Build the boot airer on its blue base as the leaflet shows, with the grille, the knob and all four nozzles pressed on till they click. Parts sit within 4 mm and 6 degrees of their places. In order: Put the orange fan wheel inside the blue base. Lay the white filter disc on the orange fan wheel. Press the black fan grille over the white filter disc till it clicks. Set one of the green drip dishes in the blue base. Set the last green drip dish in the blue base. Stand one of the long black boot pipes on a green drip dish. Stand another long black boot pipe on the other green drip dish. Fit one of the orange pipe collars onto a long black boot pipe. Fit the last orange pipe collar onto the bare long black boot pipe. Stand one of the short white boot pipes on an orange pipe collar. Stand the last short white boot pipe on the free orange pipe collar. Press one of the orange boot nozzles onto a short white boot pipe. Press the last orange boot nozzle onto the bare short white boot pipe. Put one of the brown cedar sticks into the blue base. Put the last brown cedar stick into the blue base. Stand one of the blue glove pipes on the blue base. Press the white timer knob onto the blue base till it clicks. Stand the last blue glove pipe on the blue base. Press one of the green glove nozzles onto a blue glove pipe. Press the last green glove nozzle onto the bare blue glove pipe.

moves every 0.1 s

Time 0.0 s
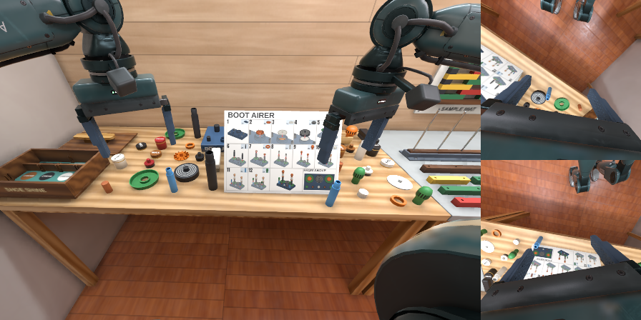C536 R554554332501600500407501462110e615512289 L452549331501600500407501463110e406511274 E478536

hold
R500497500 L500497500
R500491500e500491500 L500491500e500491500
R500485500e500484500 L500485500e500484500
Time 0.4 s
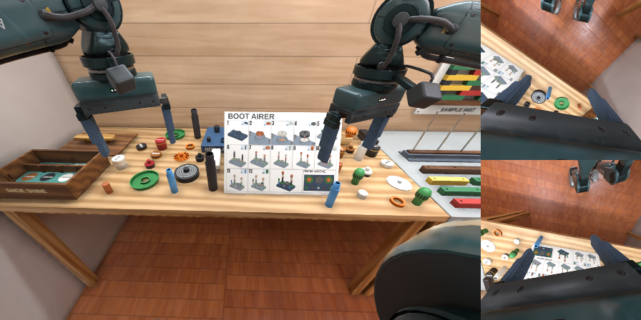C536 R554553332501600500407501462110e615513289 L452549331501600500407501463110e406512273 E478536

R500484500e501483500 L500484500e499483500
R500490500e500490500 L500491500e499490500
R500497500
hold
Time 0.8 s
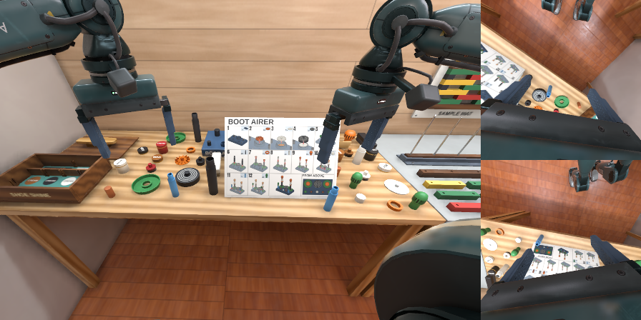C536 R554554332501600500407501462110e615512289 L451549331501600500407501463110e406511274 E478536

L500499500
hold
hold
hold
R501500501500501500500
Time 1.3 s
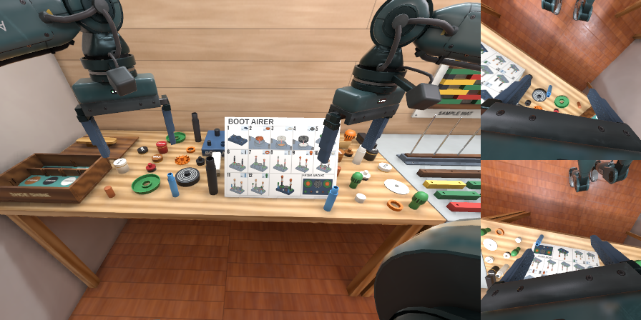C536 R554553332501600500407501462110e615512289 L452549331501600500407501463110e406511274 E478536

R502500501500503501500
R504499502500505502500
R505499504500506502500e503501496
R507499505500508502500e503500495
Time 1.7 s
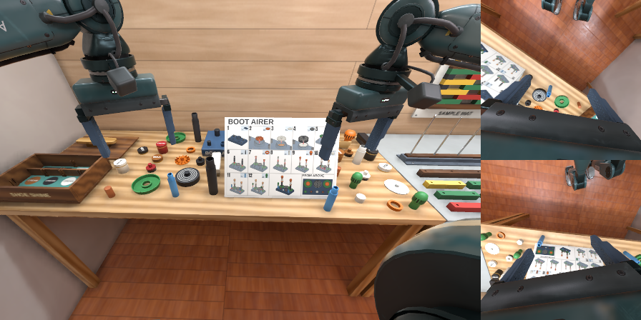C536 R556553333498600500405498470110e616513289 L452549331501600500407501463110e406511274 E478536

R508499505500510503500e504503494
R509500506500512503500e505507495
R510500507499514504500e506508494
R511500507499515505500e506508493
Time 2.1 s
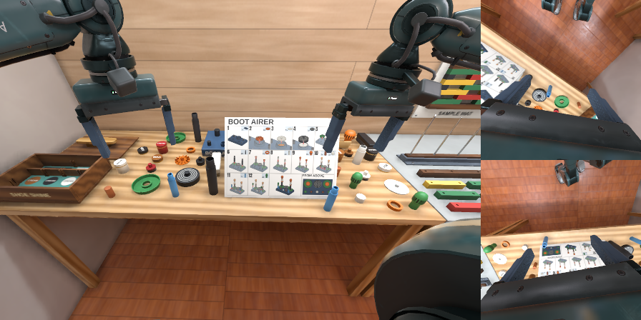C536 R561553336492600500401492489110e618516286 L452549331501600500407501463110e406511274 E478536

R512501507499515505500e506509493
R513502508498516505500e506512495
R512503509498518506500e506513495
R512503510497519507500e506514495
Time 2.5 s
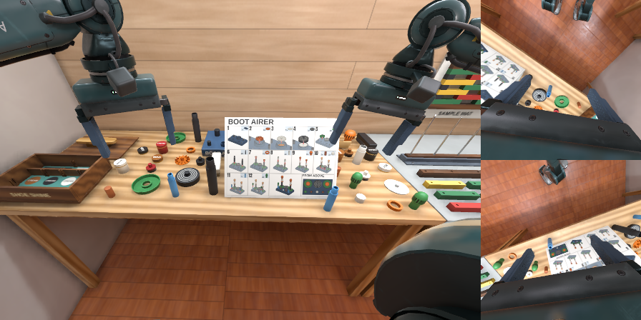C536 R566554339483599501403483515110e621521283 L452549331501600500407501463110e406511274 E478536

R511504510497519507500
R510506510496519507500e504517499
R509507511495519507500e503517501
R507508512494518507500e502515502
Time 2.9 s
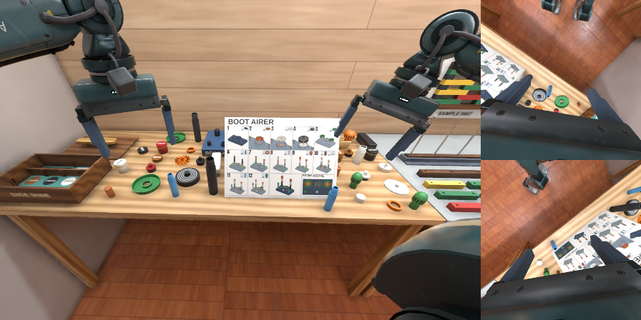C536 R570557344472596500414475544110e622528283 L452549331501600500407501463110e406511274 E478536

R505508512494518507500e501516504
R503509513493518507500e500516505
R501509513493517506500e499513508
R500509514493517505500e498512509
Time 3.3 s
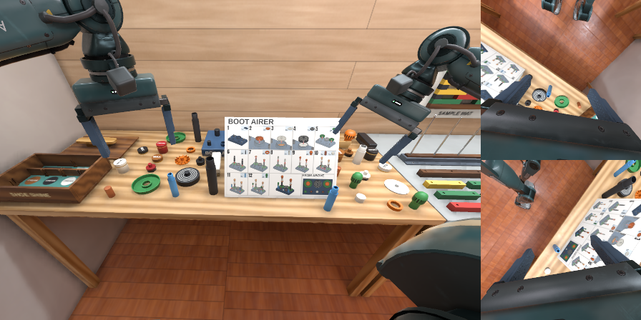C536 R572561350463593499432473568110e622534285 L451549331501600500407501463110e406511274 E478536

R498507515493517505500
R496507515492516504500
R495506515492515503500e494509514
R494505515492515502500e493504513 Le500498500
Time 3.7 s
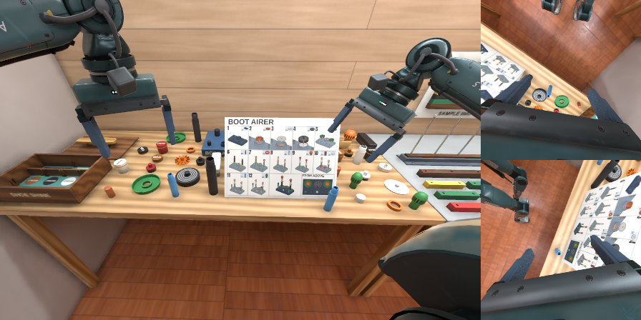C536 R570564356457590498452479585110e620540291 L452549331501600500407501463110e406511273 E478536

R494503515492514501500e493500513 Le501499500
R494501516493515500500e491500514
R494499518492516499500e491496515 Le500501500
R495498516493514499500e491494513
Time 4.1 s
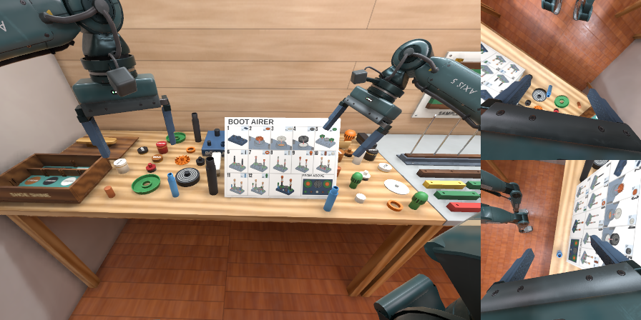C536 R567564363457590497471489595110e617539297 L452549331501600500407501463110e406511273 E478536

R497496514495513498500e493493511 Le500500500
R498495513496513497500e492491510
R499493513496513497500e493490508
R500493513496513497500e493490508
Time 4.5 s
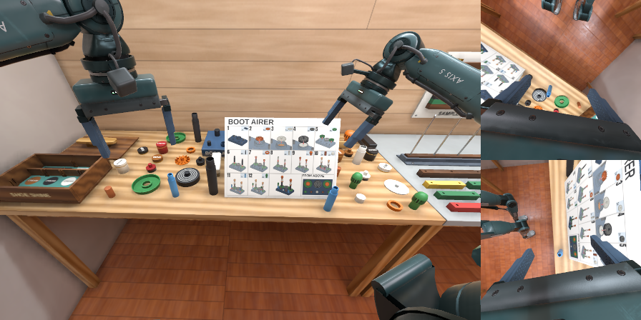C536 R567562369460592499491497600110e613535302 L452549331501600500407501463110e406511273 E478536

R502492512497513497500e494489506
R504491510498512497500e495488505
R505490509499511497500e496488503
R505490508499510497500e496489503
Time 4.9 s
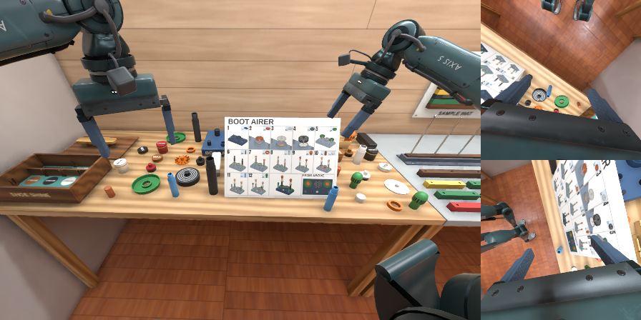C536 R569558373465594503509500600110e611530304 L451549331501600500407501463110e406511273 E478536

R505491508499510497500e496490503
R506492507499509497500e497490501
R506492505500508497500e498491500
R505492504500507498500e498492500
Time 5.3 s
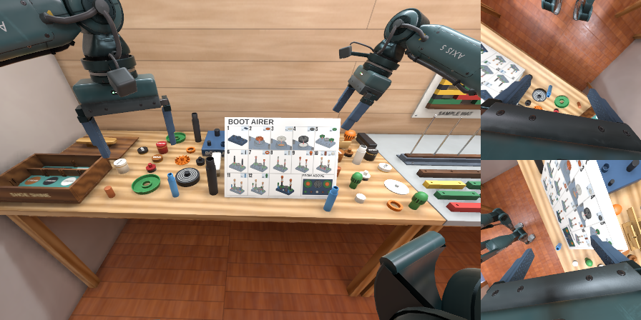C536 R571554376470595507522500597110e610526304 L452549331501600500407501463110e406511274 E478536

R504494503500505499500e499494499
R504496503500504499500
R503497502500503499500
R502498501
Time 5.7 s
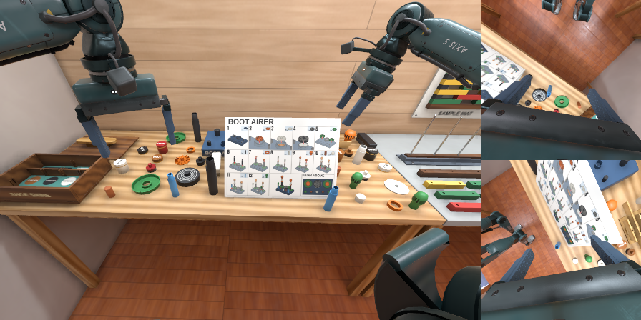C536 R572552377471595508528500596110e609524304 L452549331501600500407501463110e406511273 E478536

hold
hold
hold
B503500498
B510499494
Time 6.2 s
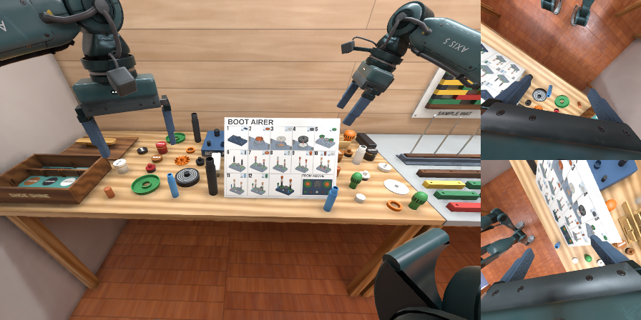C536 R573552377471595508528500596110e609524305 L452549331501600500407501463110e406511273 E478536

B520498488
B530497481
B539496475
B547495471
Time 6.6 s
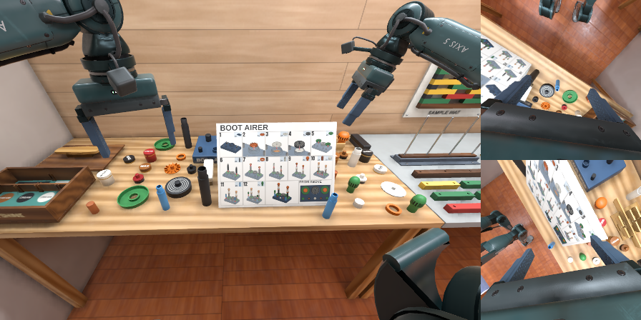C536 R573552377471595509528500596110e609524303 L452549331501600500407501463110e406511270 E478536

B554494466
B558494463
B562493460
B565493459
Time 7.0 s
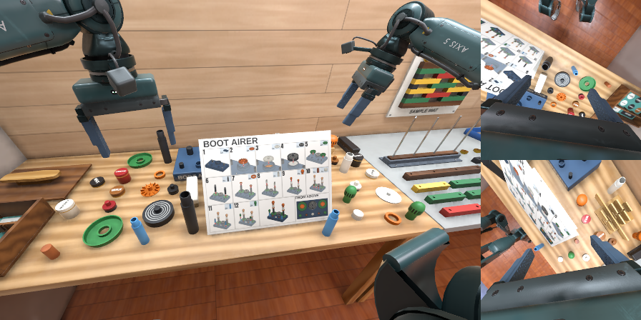C536 R573552377471595508528500596110e609524303 L452549331501600500407501463110e406511269 E478536

B567492458
B566492458
B565492459
B561493461
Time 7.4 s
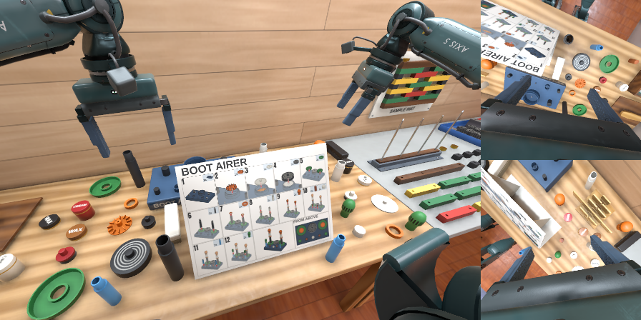C536 R573552377471595508528500596110e609524303 L452549331501600500407501463110e406511269 E478536

B556494464
B550495468
B543496473
B535496478
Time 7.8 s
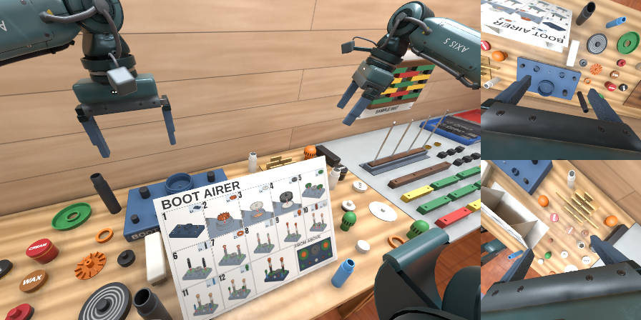C536 R573552377471595508528500596110e609523303 L452549331501600500407501463110e406511271 E478536

B525497484
B515499490
B506500496
hold
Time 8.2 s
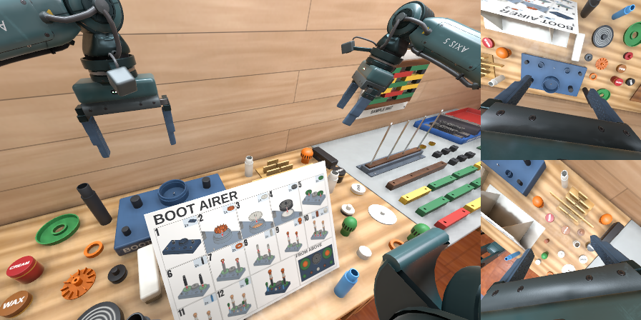C536 R573552377471595508528500596110e609524304 L452549331501600500407501463110e406511274 E478536

hold
hold
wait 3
E502501
E518513
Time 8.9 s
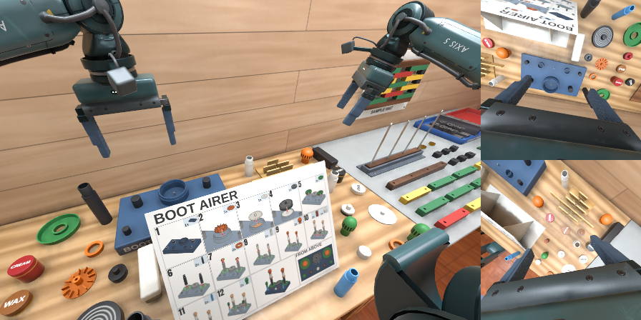C536 R573552377471595508528500596110e609523304 L452549332501600500407501463110e406511274 E478536

E544530
E567546
E571549
E553536
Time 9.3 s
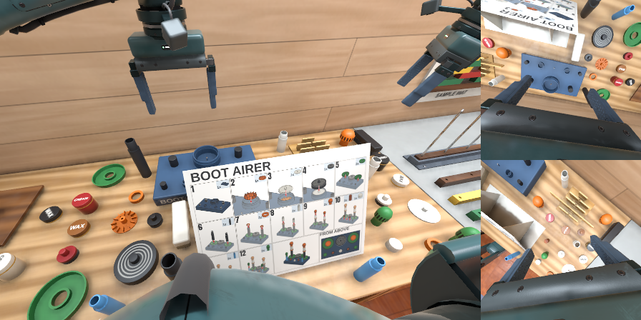C545 R605549358474595515549500587110e623520279 L476546342501600500401501485110e418508296 E491545

hold
hold
hold
hold
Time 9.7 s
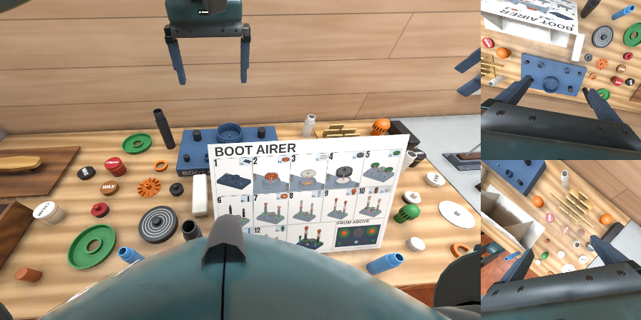C549 R617548348476595517557500582110e628519267 L487545344501600500400501495110e425506305 E497549

hold
hold
R508510493500496500460 L493505499499495500460
R517521486500492500460 L485511498499490500460
R523531481501489501460 L479519497498487500460
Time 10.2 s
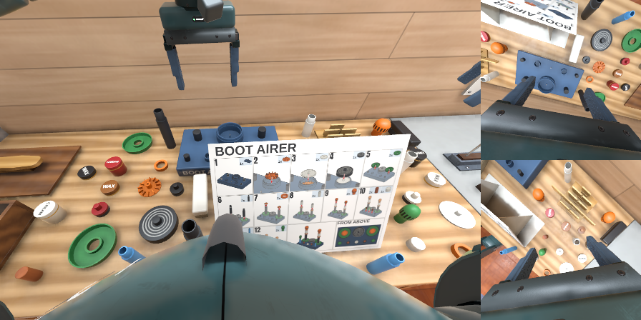C549 R622554344474595515551500586091e629522265 L483548344501600499401501485090e422507304 E497549

R525538479501487501460 L475526496497484500460
R526543477500487501460 L473530496497483500460
R526543478500487501460 L473530496498483499460
R526543478501488500460 L474530496498483499464
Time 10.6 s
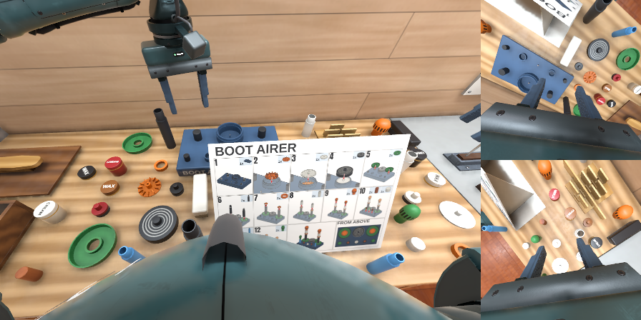C549 R633573334470595510532500595055e632530257 L471561342502600495408500460054e410514302 E497549

R526543478501488500500 L475531496498483499500
R526544479500488501500 L475531496498483499500
R525544479500487501500 L474531496498483499500
R525543479500487500500 L474532496497483498500e478512488
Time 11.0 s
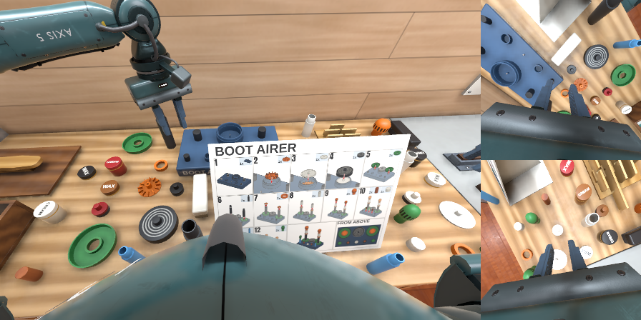C549 R644592324467594505514500599029e633535252 L460575340506600493422500438032e400521298 E497549

R526544479500488500500 L474533496498483498500
R525544480501488500500 L474532496498483499500
R524544480501488500500 L474532497498483498500
R521539483500490500500 L474532497499483498500
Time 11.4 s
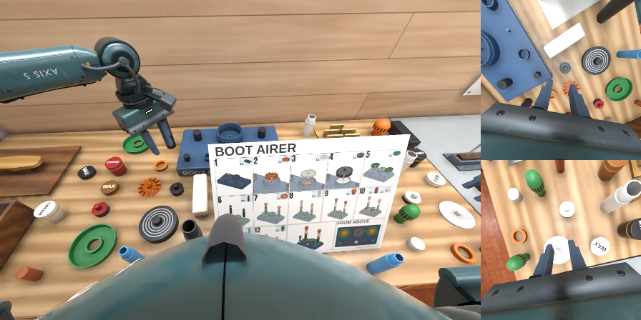C549 R655611315466594499496500600029e633536256 L449590339511599492441500420032e390527292 E497549

R516531487500493500500 L474533497499483498500
R508517494500496500500 L475534497499483498500
R502506498 L475534496499483498500
R500500500 L474534496499483498500
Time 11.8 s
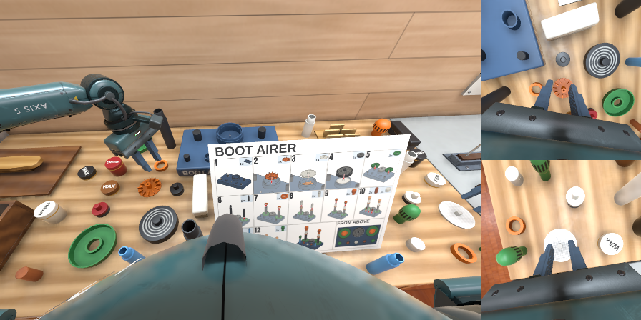C549 R658618312466594497491500600029e631538261 L438604338516599494464500407032e383534285 E497549

L475533497499483498500
L478530498500485498500
L483525499500489498500
L492514499500494499500
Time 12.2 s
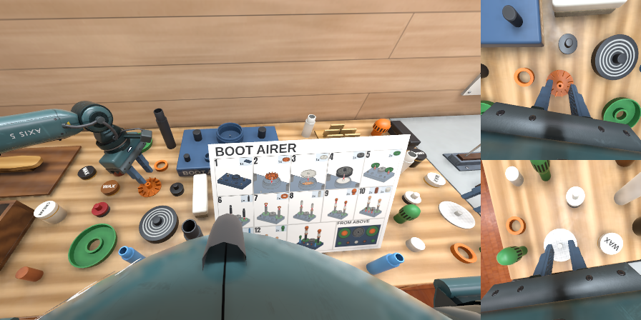C549 R658617312466594497491500600029e631538261 L429617337520598496483500401032e379540279 E497549

hold
L500499500
hold
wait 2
R499511496 L497511501
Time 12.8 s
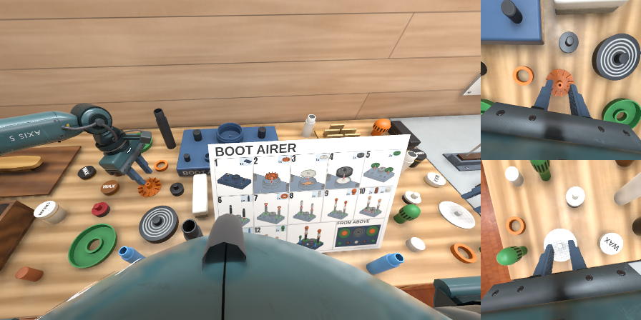C549 R658617312466594497491500600029e631538261 L429617337520598497484500401032e378540279 E497549

R499521493 L495522501e503505504
R500524496 L496526500
R500521499500500500481 L499521501500500500480
R500513500 L500513500
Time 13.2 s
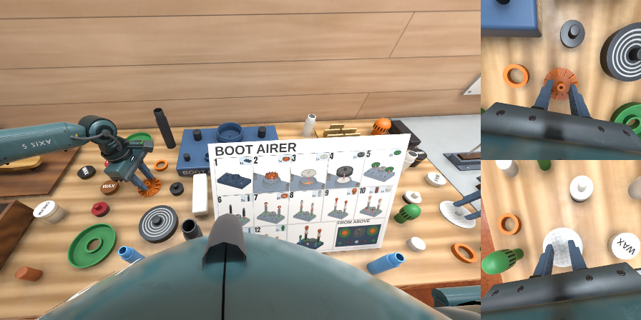C549 R658626310466594497491500600026e631541263 L427626337520598497483500401028e380543280 E497549

R500505501 L500505500
R500501500
hold
hold
R500500500500500500497
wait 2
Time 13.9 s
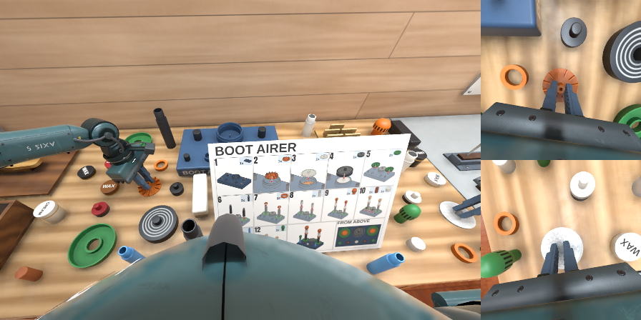C549 R658628310466594497491500600011e630541264 L427627337520598497483500401015e380543281 E497549

L502484501500499500500
L506467504500498500500
L516461512500493500500
L526464519500488500500
